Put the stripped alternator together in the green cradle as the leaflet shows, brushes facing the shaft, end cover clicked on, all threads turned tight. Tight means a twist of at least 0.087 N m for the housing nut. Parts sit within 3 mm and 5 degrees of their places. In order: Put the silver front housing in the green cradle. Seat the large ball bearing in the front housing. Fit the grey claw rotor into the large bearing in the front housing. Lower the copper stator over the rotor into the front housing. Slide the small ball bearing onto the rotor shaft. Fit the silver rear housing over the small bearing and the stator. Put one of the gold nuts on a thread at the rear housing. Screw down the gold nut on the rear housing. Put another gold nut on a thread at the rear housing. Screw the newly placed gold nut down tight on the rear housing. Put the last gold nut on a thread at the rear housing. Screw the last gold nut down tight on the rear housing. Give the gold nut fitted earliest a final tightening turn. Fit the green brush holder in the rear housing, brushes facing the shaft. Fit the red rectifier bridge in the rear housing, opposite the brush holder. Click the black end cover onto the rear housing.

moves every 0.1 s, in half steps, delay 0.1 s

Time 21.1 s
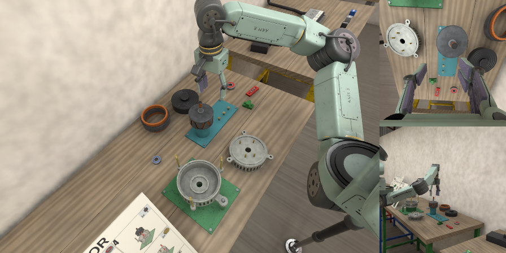C553 R510622384502600499422502562066e591594381

R542500601501538502500
R541500602502540499500
R541500599502538499500
R541506599503540500500
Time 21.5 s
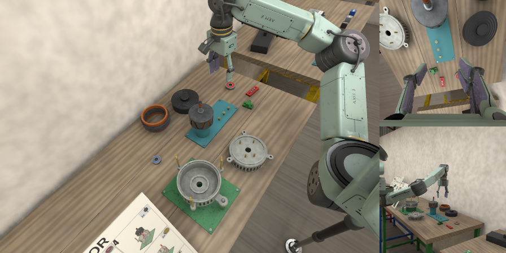C553 R518621402501600499440502580066e597595380

R540518597503542500500
R537536590503542500500
R534558582503544500500
R527576570503542500500
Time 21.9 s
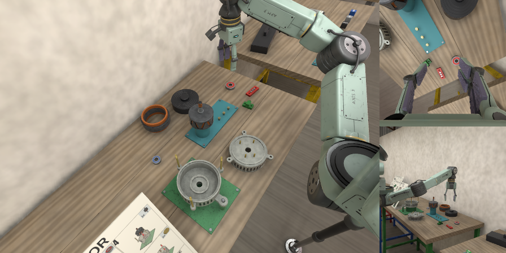C553 R528627425501600499470501595066e598597380

R522590556503540500500
R517598547503540500500
R515598541503538500500
R513588535501534502500
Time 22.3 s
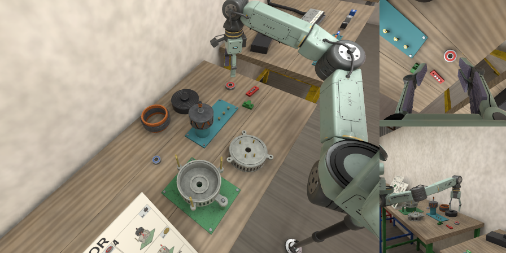C553 R532645436501600500499500600066e601605382

R510568527501526502500
R506540518503516500500
hold
hold
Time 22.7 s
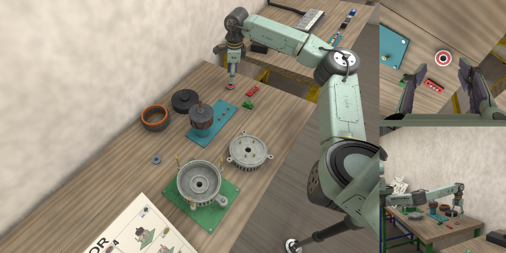C553 R534658442500600500516499599066e602612384

hold
R500500500
R498510501
R494528502497500500500
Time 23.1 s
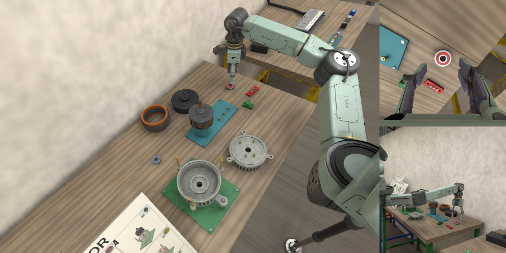C553 R534658442500600501516499599066e603612384

R494540502
R494544502498500501500
R498538501
R500532500
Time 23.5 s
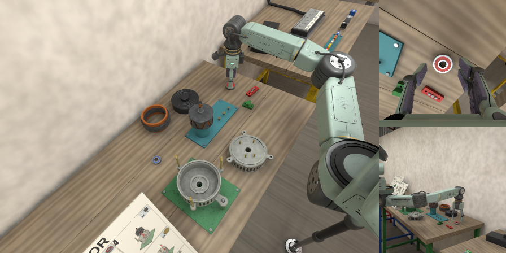C553 R533666442500600499516501599066e602615385

R500520500
hold
R500502500
R500500500500500500460
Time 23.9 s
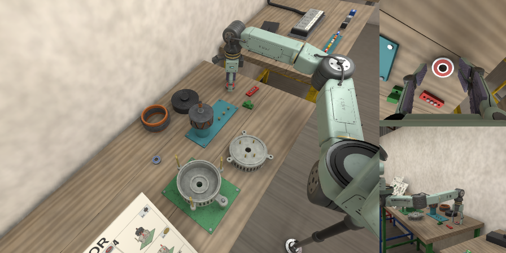C553 R533670442500600499516501599066e602618385

R500500500500500500460
R500500500500500500460
R500500500500500500460
R500500500500500500460
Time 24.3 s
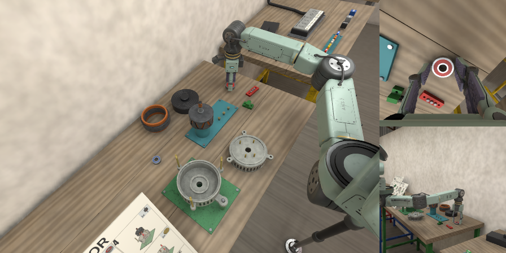C553 R533670442500600499516501599049e602618385

R500500500500500500460
R500500500500500500490
R500500500500500500490
R500500500500500500490
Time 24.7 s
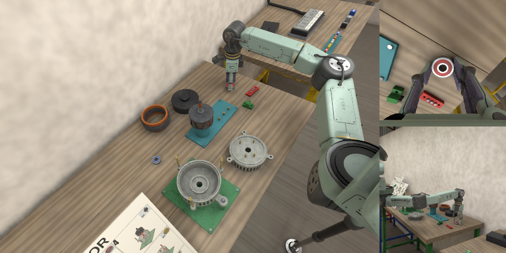C553 R533670442500600499516501599045e602618385

hold
R500498500
R500486500
R500472500
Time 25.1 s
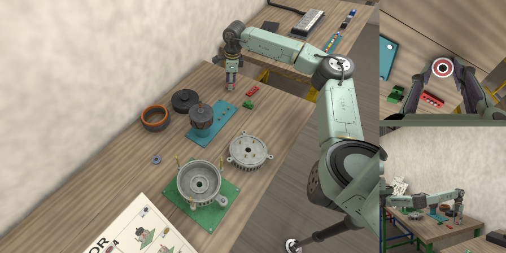C553 R533670442500600499516501599045e603618385

R500468500
R500472500
R500484500
hold
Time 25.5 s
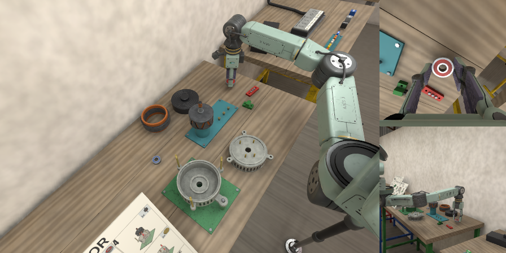C553 R533664442500600500516501599045e602615384

hold
R495470486500494500500
R491438472500486500500
R489414461502482499500
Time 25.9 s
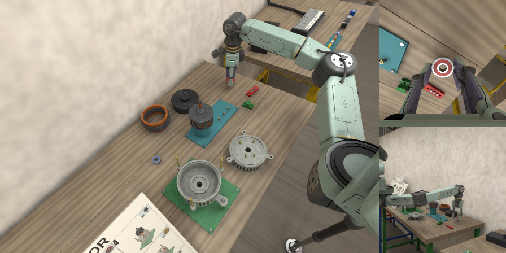C553 R533660440500600499513501599045e602614384

R487406452500478500500
R481410442500476500500
R479420431499476498500
R474440418497476500500
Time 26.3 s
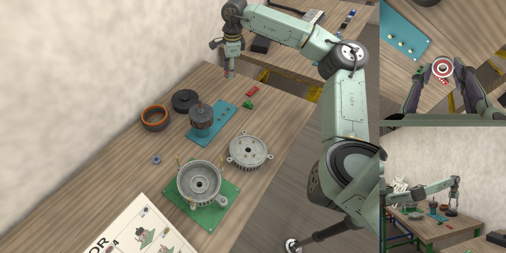C553 R529641429500600500497500600045e603604382

R470460405497476500500
R470480400498476501500
R468492397500478500500
R467500395497478500500
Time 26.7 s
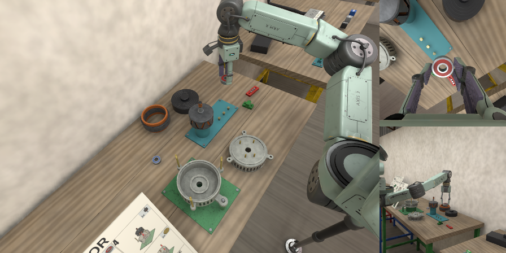C553 R523634410500600501479499598045e604599380

R467502395497478500500
R467502395498478501500
R466500393498478501500
R467500395497480500500
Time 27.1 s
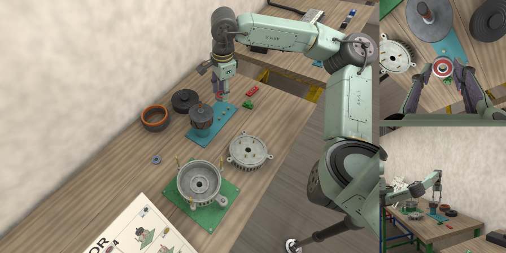C553 R516634387500600501464499593045e603598379

R467500395497480500500
R467500395498478501500
R467500395498478501500
R466500393500478500500
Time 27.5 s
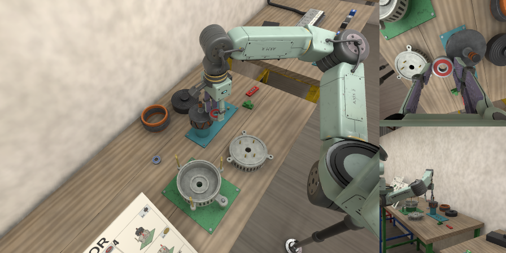C553 R510634366500600500450500587045e597595380

R466502393500478500500
R467500395497478500500
R467500395497478500500
R466500393498478501500e419486495
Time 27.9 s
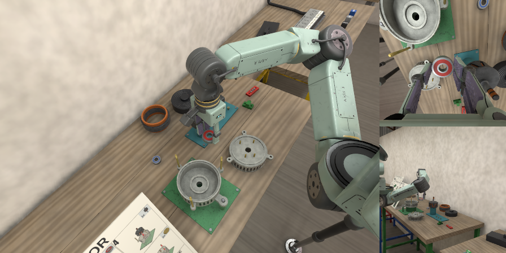C553 R503634344501600500437500578045e585591380

R466502393498480501500e406508500
R468504397498480501500e400512497
R471514407498480501500
R481534437498486501500
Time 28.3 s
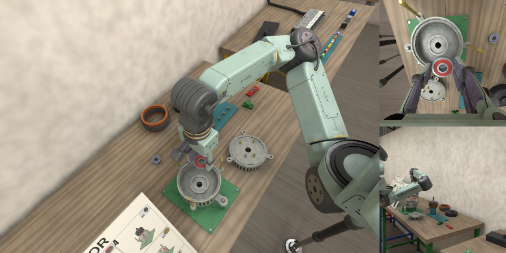C553 R496635322500600501426500567045e566590379

R489554466
R496560491
R499552498
R500528500500500500500
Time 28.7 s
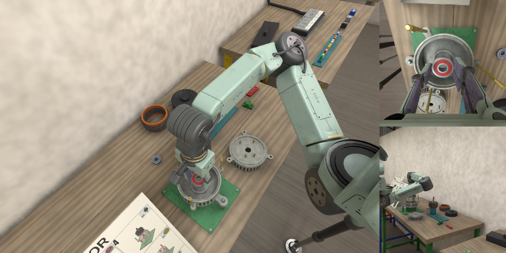C553 R494645315500600500423500564045e557592378

R500508500
hold
hold
R500510503
R498520504
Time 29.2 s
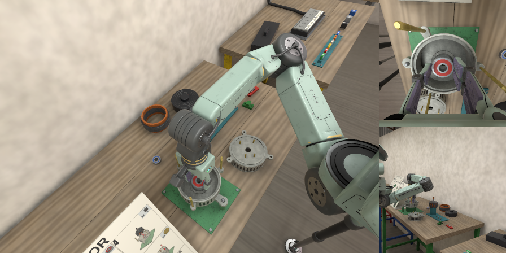C553 R494648315500600500423500564045e557594379

R500522503
R500518500
R500514500
R500514500
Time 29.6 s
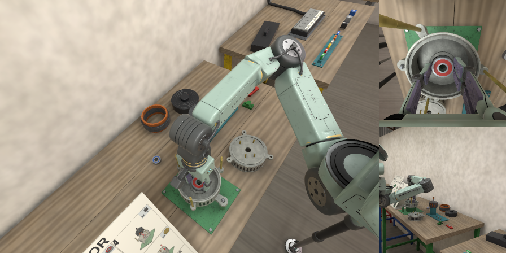C553 R494652316500600500423500564045e557595380

R500518500
R500522500
R500524500
R500530500
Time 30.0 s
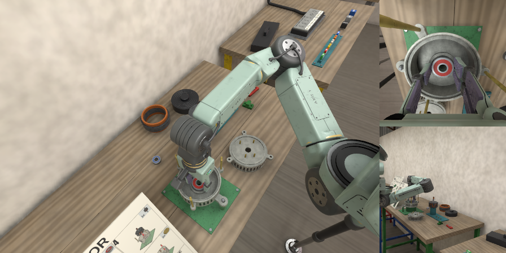C553 R494653316500600500423500564045e557596380

hold
hold
R500522500
R500516500
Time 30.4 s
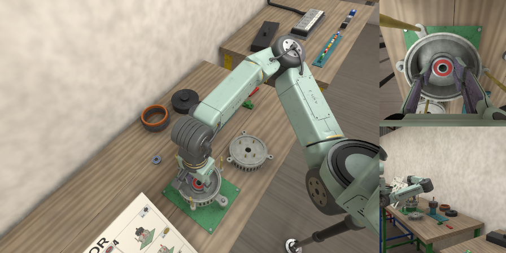C553 R494653316499600500423499564045e557596380

R500508500
R500504500499500498512
hold
R500502500
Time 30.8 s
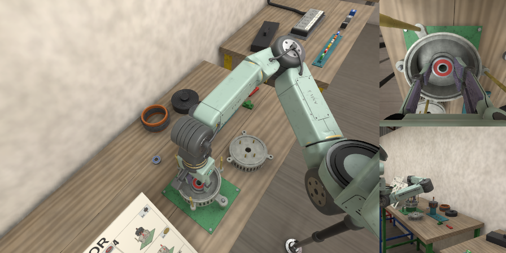C553 R494653316500600500423500563048e557596380

hold
R500496500
R500480500
R500460500
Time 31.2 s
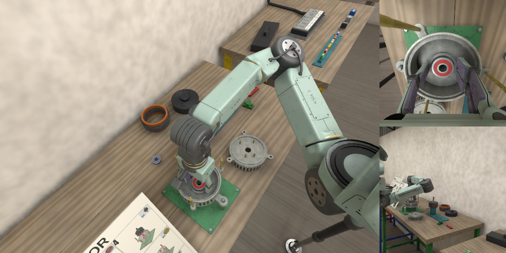C553 R494653316500600500423500563057e557596380

R500446500
R500442500
R500452500
R499464506500502500493
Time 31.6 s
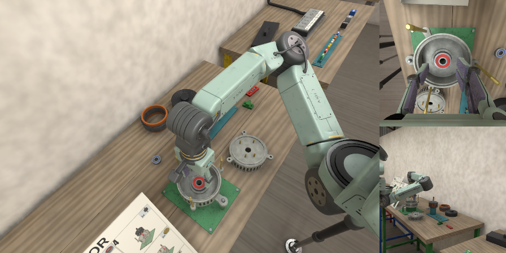C553 R494641316500600500423500564057e558592378

R493472528498516511500
R486474555498532524500e556524521
R481472579497546532500e569544529
R475468591497554540500e581540525
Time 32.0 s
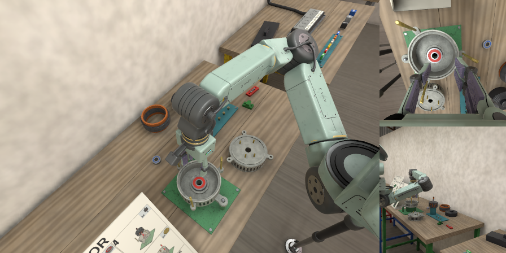C553 R492635323489599500434493575050e564592380

R473464595498556541500
R476462598498556541500
R476462598498556541500
R474464596498556541500
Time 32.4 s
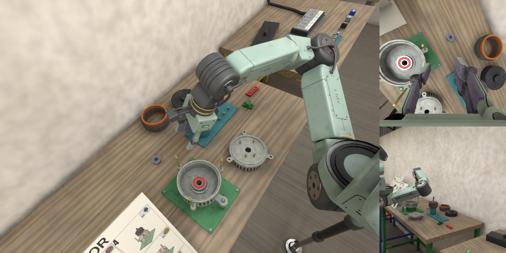C553 R486627343462592508473481594050e582598383

R476464595498556541500
R477464597498556541500
R477464597497556542500
R477462600497556542500
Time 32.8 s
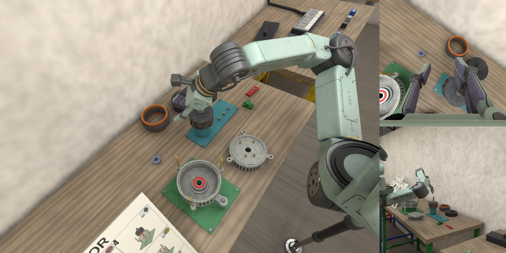C553 R481620364443578526519482596050e594600382

R478464594498554541500e512506499
R478466588499552538500
R482472573498544531500
R487480552500532523500
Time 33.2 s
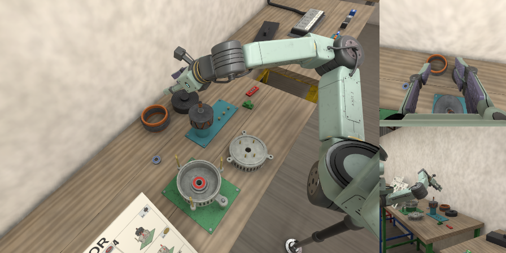C553 R477612384437561548557495582050e598601382

R493490528500516513500
R497496510501506504500
hold
hold
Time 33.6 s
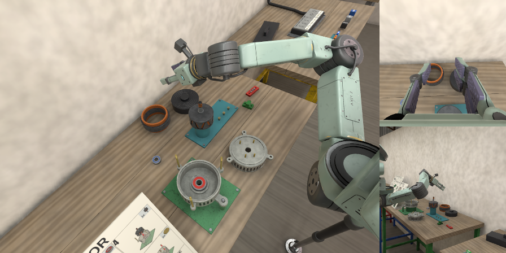C553 R476610389438557554566500575050e597600382

hold
hold
B496497500
B487490500
B475480500
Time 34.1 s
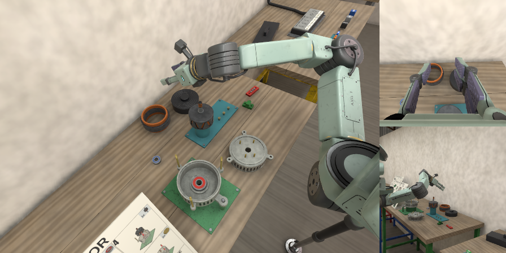C553 R477610388438557554566500575050e597600382

B465472500
B461469500
B464472501
B475480501
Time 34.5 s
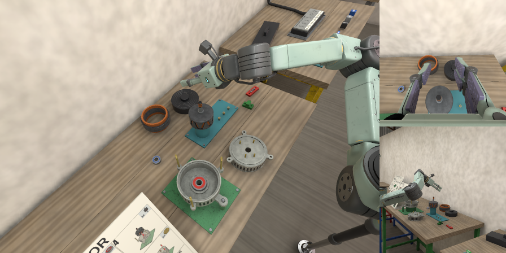C553 R495610384438557554566500575050e613600378

B489491500
hold
hold
hold
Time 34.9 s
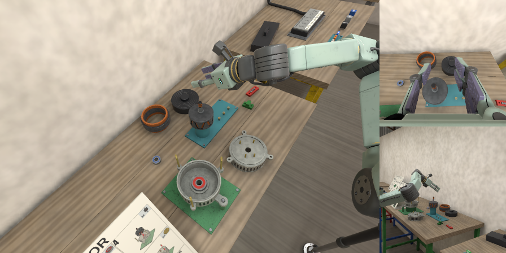C553 R501610382438557554566500575050e622600376

hold
hold
hold
R493526488499496498500
R485548476498494497500
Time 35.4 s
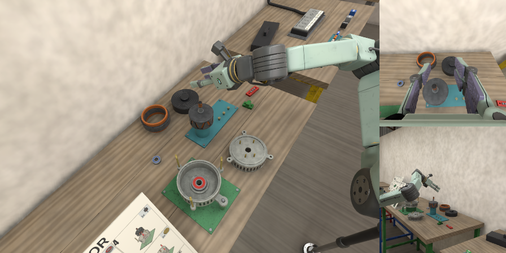C553 R500610382438557554566500575050e621600376

R481556472498494497500
R485544476499494498500
R492524486
hold
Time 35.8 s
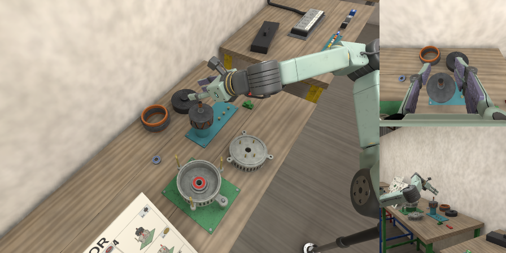C553 R497620378437558551563500578050e619603377

hold
R500500500
R500504500
R503520500
R504538499
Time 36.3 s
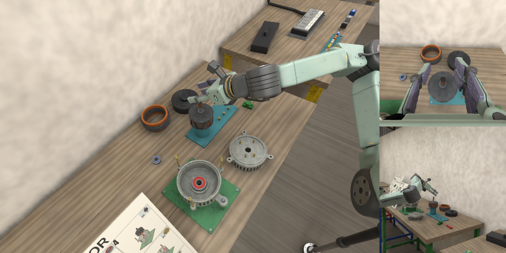C553 R497621377437559551562500578050e618603377

R503546500497502500500
R502544499
R500536500500500500500
R502530499
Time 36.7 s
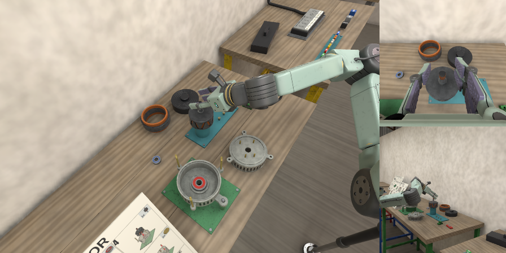C553 R497629377437559551563501578050e619608379

R500518500
hold
hold
R500500500500500500460
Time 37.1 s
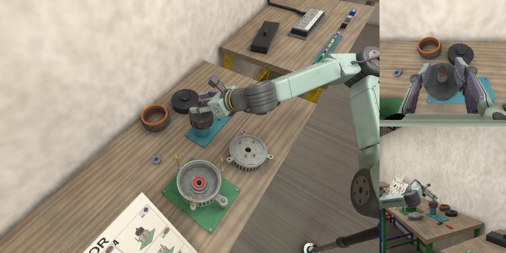C553 R497634377437559551563500578050e619610379

R500500500500500500460
R500500500500500500460
R500500500500500500460
R500500500500500500461
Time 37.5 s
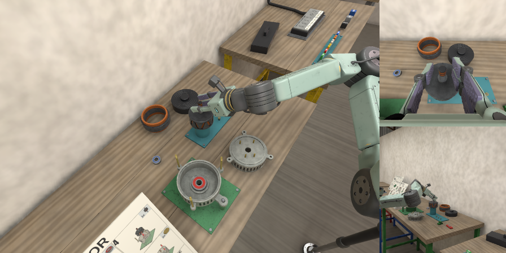C553 R497634377437559551563500578035e619610379

hold
hold
hold
hold
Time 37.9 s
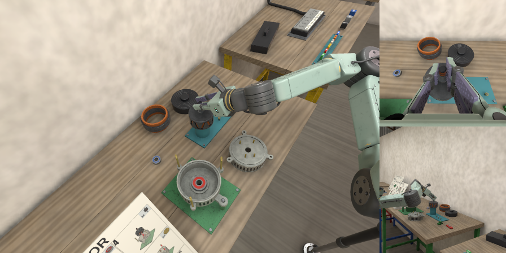C553 R497634377437559551563500578014e619610379

hold
hold
hold
R500496500
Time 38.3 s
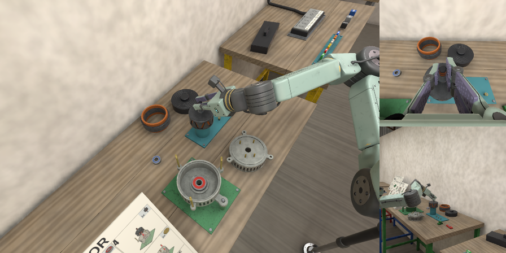C553 R497634377437559551563500578013e619609379

R500480500
R500458500
R500436497
R502426496
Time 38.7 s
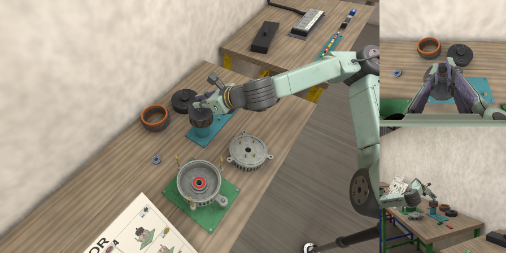C553 R497630377438560550563500578013e619608379

R504422495
R505426496
R503434498
R502446496
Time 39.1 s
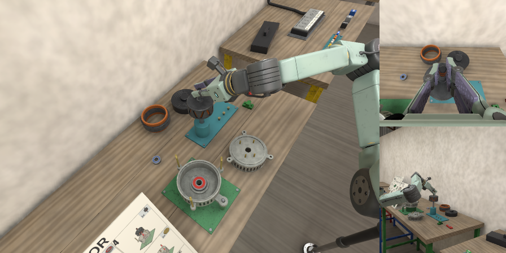C553 R498617377438560550563500578013e618602377

R503464498
R503480498
hold
hold
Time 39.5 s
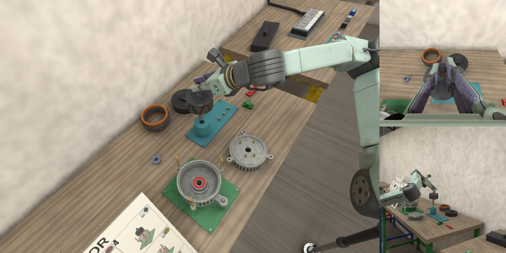C553 R497612377437559550563500578013e618600376

R499486471501482502500
R491480442503462500500
R486476418503446500500
R484474408503438500500
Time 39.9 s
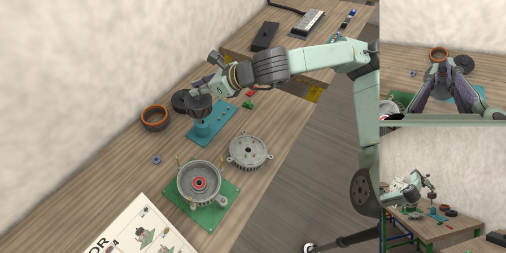C553 R496611370430559539548499588013e619602377

R482474406503436500500
R484474412504440502500
R488478427502450503500
R493482448501464502500
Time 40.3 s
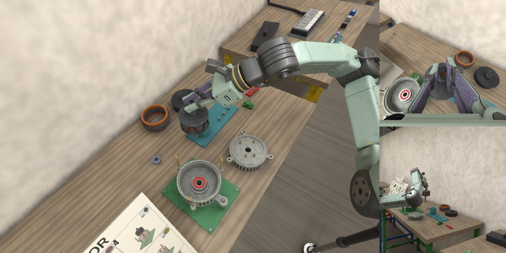C553 R492608352420560506507498600013e616610380

R499486471501480502500
hold
hold
hold
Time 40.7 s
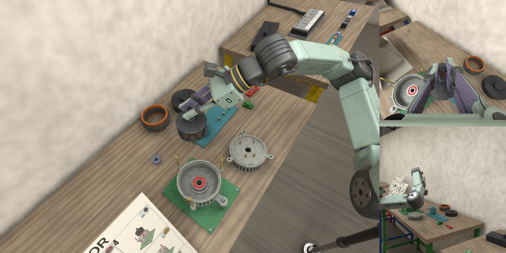C553 R491607347420559497494498600013e613614381

hold
hold
R505488496
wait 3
R507490472
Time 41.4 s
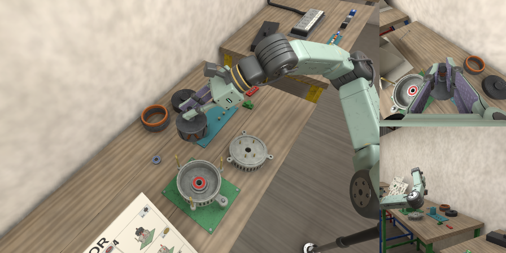C553 R491607346420559497494498600013e613613381

R508490444
R510490423
R510490423
R509490421
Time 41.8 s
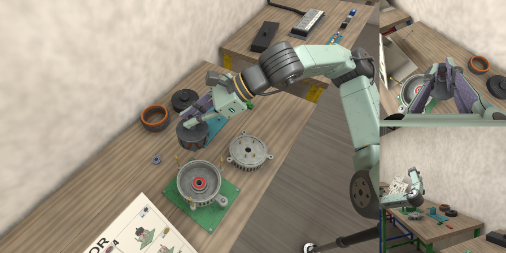C553 R491607337419559497495498600013e611610380

R509490421
R510494426
R511502434
R509516458
